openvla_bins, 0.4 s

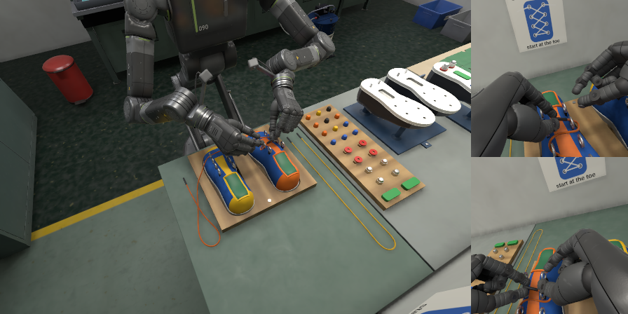R 60 -48 624, 85 14 51, 29 68 -67, 4, tips 15 33 124, 16 61 126, 7 44 75, -10 40 66, -21 39 59. L 109 -59 658, -28 92 29, -40 -38 83, 0, tips 14 -39 125, 16 -55 126, 6 -44 67, -10 -42 60, -21 -40 54. Base. Camera 604, -4 -60 -80

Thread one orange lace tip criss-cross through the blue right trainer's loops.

128 128 128 127 128 128 11 128 128 128 128 128 128 128 128 128 128 128 128 128 128 128 134 125 123 86 127 149 0 128 128 128 128 128 128 128 128 128 128 128 128 128 128 128 128 128 128
